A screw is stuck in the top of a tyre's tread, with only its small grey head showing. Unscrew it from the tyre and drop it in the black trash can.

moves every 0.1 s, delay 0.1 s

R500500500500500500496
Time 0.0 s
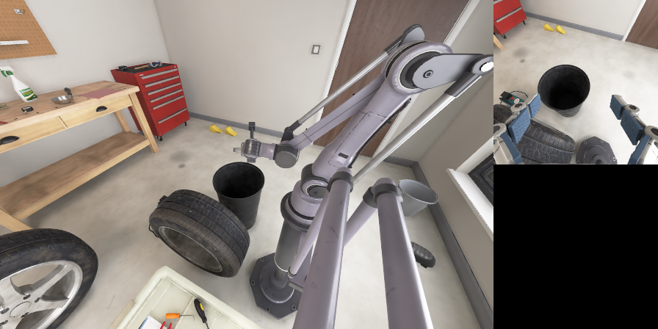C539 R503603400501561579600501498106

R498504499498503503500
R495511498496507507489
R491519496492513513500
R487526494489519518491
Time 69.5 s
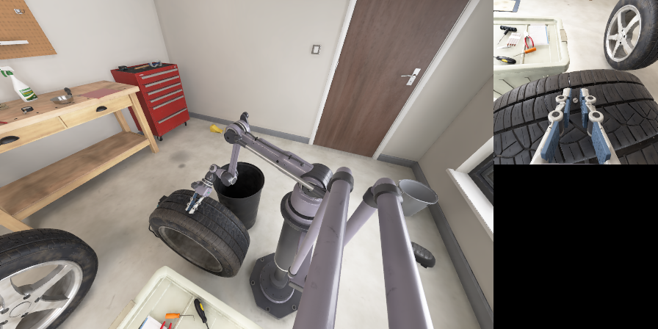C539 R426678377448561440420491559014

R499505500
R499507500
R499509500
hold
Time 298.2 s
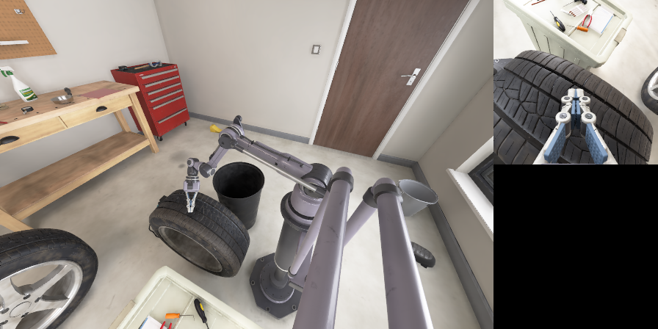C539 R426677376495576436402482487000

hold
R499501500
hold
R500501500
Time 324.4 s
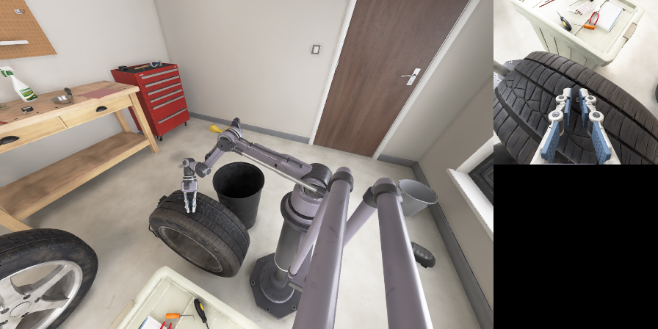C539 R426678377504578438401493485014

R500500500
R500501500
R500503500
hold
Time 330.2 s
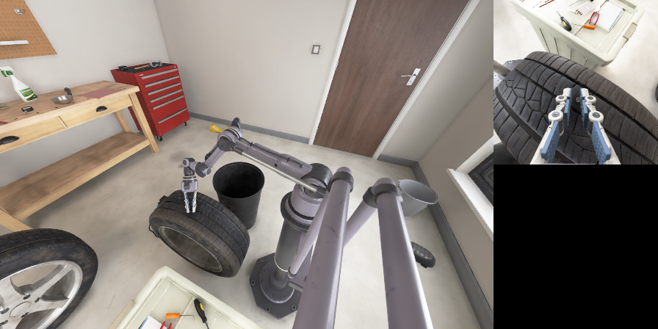C539 R427677377504578438401493484014

R499500500
R499501500
hold
R500502500
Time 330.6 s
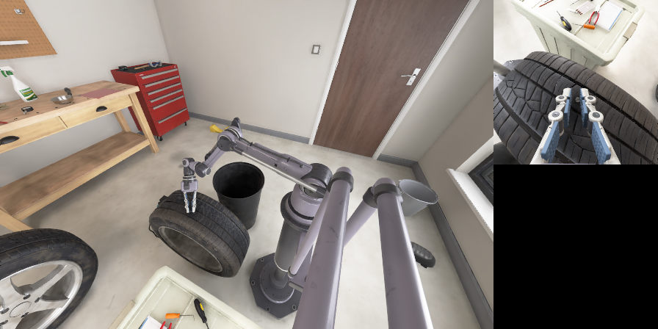C539 R426677377504578438401493485014

R500503500
hold
hold
R500501500
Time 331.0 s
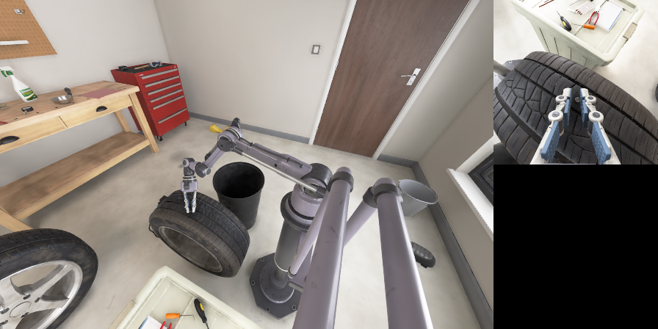C539 R426678377504578438401493484014

R500500500
hold
R499500500
hold
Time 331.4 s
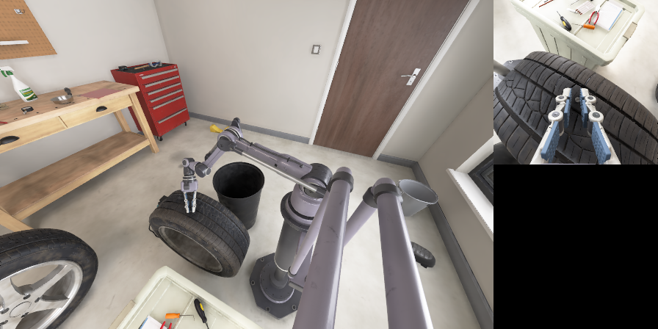C539 R426677377504578438401493485014

R500501500
R500502500
R500502500
hold
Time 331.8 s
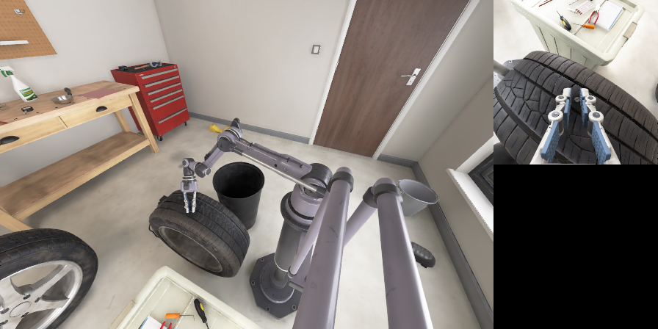C539 R426678377504579438401493485014

hold
R500499500
R501498500
hold
R500499500
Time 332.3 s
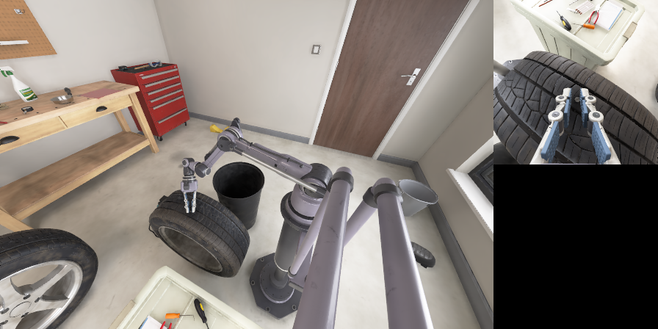C539 R426677377504579438401493485014

R499500500
R499501500
R500502500
R500502500
hold
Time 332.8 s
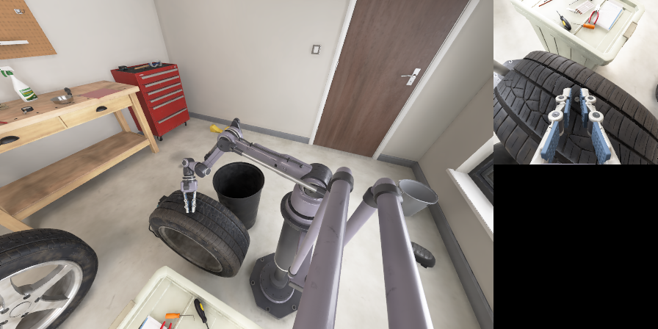C539 R426678377504579438401493485014

hold
R500499500
R499498499
R499498499502495500500
R499498498504490500486
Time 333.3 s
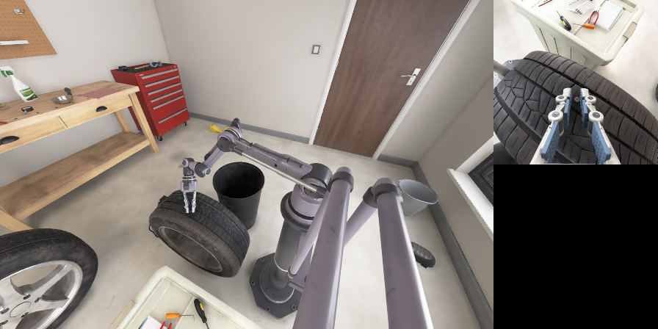C539 R426678376504579438401493485014

R500499498504488501500
R500500499504487501500
R500500499504487501500
R499500499504488501500
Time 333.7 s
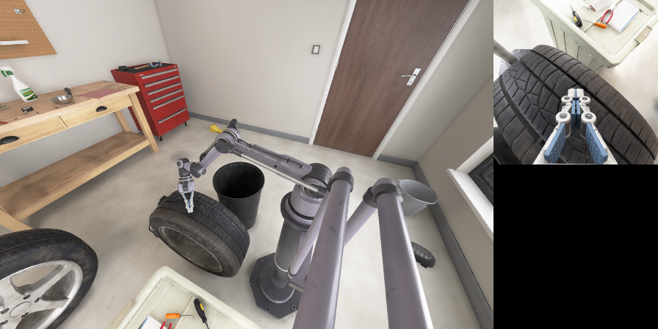C539 R426677376513582444406493467000

R499500499504488501500
R500500499504488501500
R500501499502492501500
R500502499
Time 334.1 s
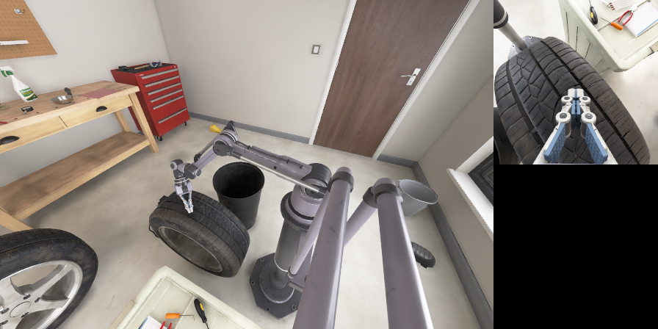C539 R425677375521586453414494450000

R500503500
hold
R500502500
R500503500
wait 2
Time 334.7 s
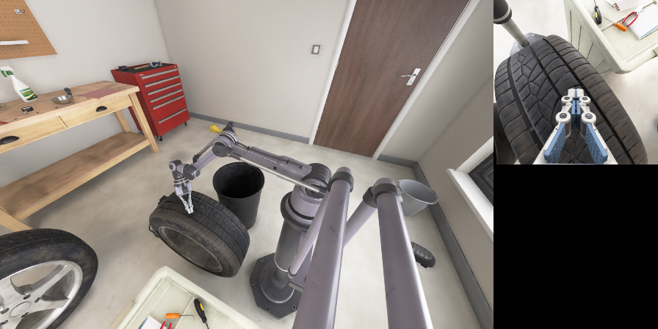C539 R425678375522586453415494448000

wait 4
R500503501
hold
hold
R500503501501501500500
hold
hold
R499503501
hold
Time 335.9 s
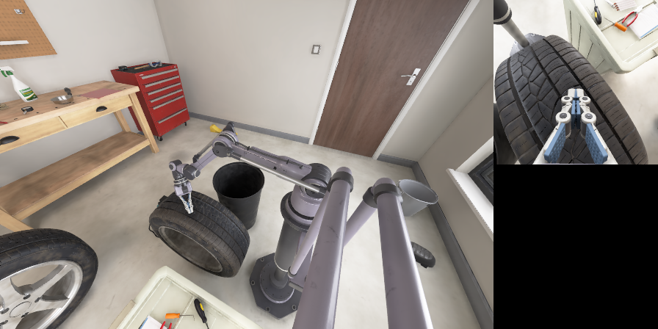C539 R425678375522586453415494448000

hold
hold
hold
hold
R499503502
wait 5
R500502501
R501501500
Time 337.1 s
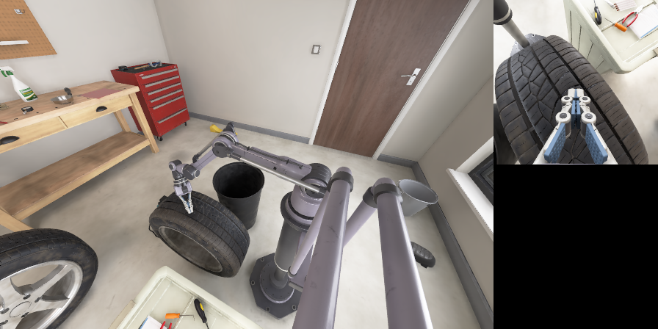C539 R425678375523585453415494448000

R501500500
hold
R500501501
R500502501
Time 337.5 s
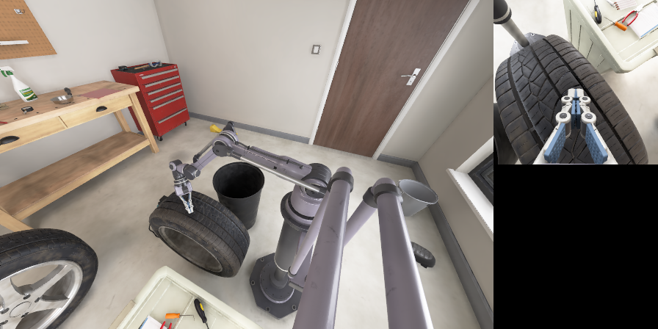C539 R426678375522586454415494448000

hold
R500503501
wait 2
R500502500
R501501500
R500500500
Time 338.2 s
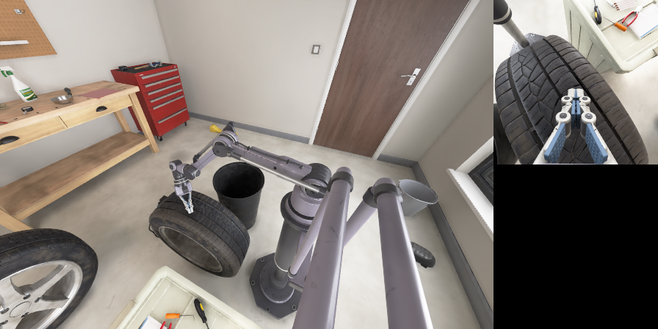C539 R426678375522586453415494448000

R500500501
R500501501
R500502501
hold
R500503501
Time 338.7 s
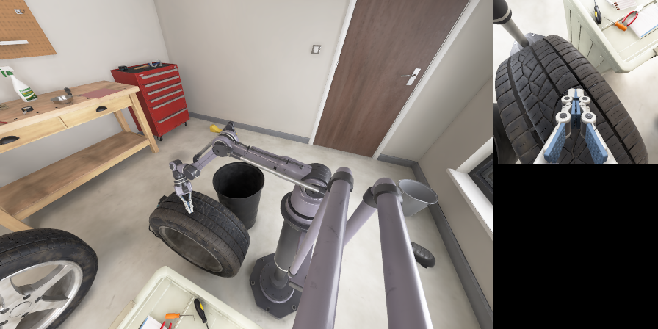C539 R426678375522586454415494448000

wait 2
R500502500
R500501500
R500500500
R500500501
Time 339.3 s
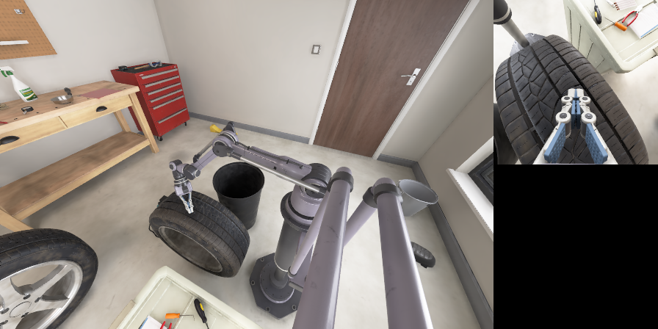C539 R426678375522586453415494448000

R500501501
hold
R499502500
hold
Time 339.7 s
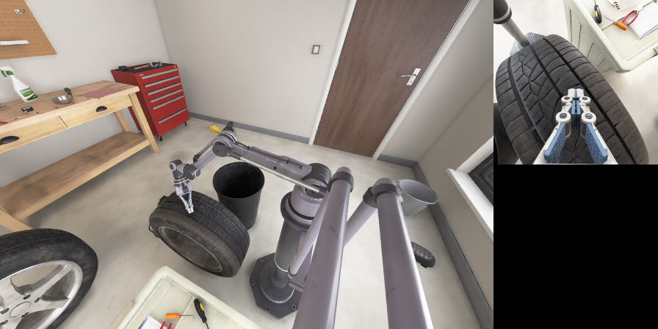C539 R426678376522586454415494448000

R499503500
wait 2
R500505499
R500507499
R499508499
R499510499
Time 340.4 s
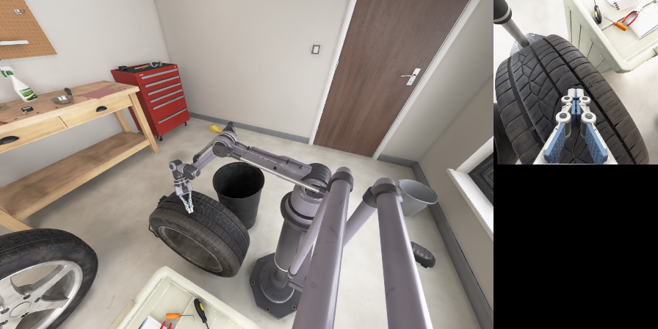C539 R425678376522586453415494448000

R499511499
hold
R499512499
hold
hold
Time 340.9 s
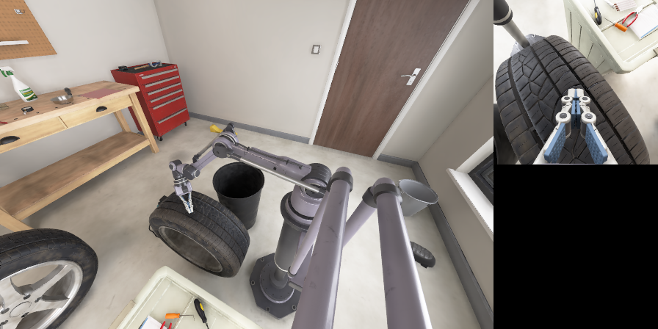C539 R425678376523585453415494448000

R500512499502498501500
R500511499502496501500
R500511499502496501500
R500511499502496502500
hold
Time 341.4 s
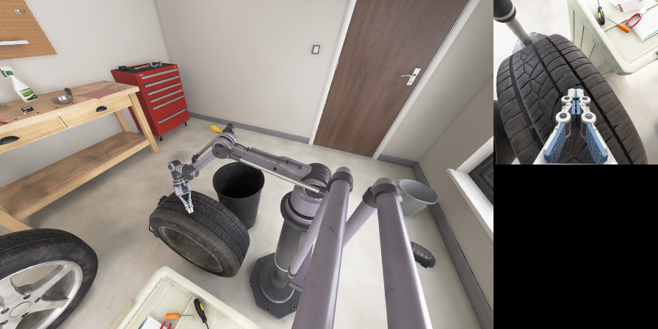C539 R425678376525586455417495444000

R500511499502499501500
hold
hold
R500511499502498501500
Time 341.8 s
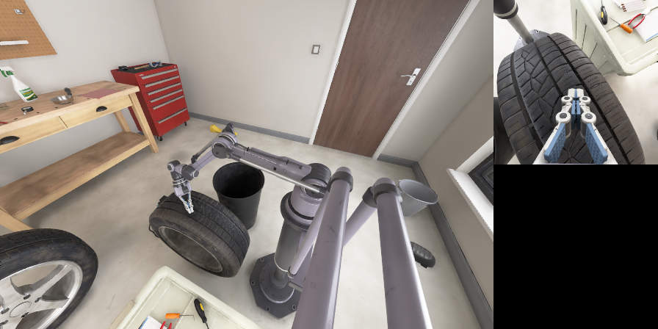C539 R425678376525586456418495442000

R500511499502496501500
R500511499502496501500
R500511499502496501500
R500511499502497501500
